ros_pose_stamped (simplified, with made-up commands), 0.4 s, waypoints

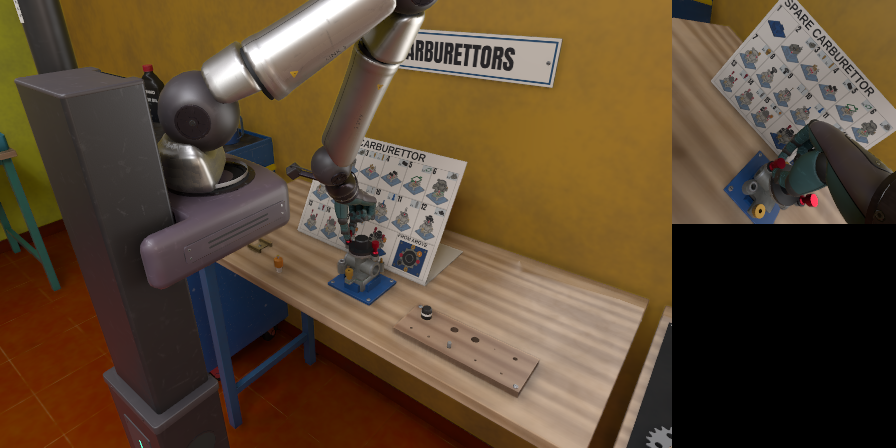R 390 -16 131, 0 0 -100, 97 25 0, 4, tips 15 32 124, 16 58 125, 7 45 69, -10 42 62, -22 40 56. Base. Camera -316 -592 657, 66 58 -48, 65 -76 -2
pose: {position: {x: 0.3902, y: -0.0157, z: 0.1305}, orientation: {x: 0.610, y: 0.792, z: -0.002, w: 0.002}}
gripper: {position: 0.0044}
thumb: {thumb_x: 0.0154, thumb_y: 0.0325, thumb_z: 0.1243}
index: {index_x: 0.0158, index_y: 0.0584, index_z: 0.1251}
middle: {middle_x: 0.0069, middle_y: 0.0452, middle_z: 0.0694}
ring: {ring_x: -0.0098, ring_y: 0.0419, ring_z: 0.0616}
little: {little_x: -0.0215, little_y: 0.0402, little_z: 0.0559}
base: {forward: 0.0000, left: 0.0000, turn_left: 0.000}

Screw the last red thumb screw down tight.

pose: {position: {x: 0.3901, y: -0.0152, z: 0.1307}, orientation: {x: 0.606, y: 0.796, z: 0.001, w: 0.001}}
gripper: {position: 0.0085}
thumb: {thumb_x: 0.0068, thumb_y: 0.0307, thumb_z: 0.1243}
index: {index_x: 0.0244, index_y: 0.0606, index_z: 0.1250}
middle: {middle_x: 0.0069, middle_y: 0.0452, middle_z: 0.0686}
ring: {ring_x: -0.0098, ring_y: 0.0419, ring_z: 0.0618}
little: {little_x: -0.0209, little_y: 0.0403, little_z: 0.0551}
base: {forward: -0.0003, left: -0.0003, turn_left: 0.000}
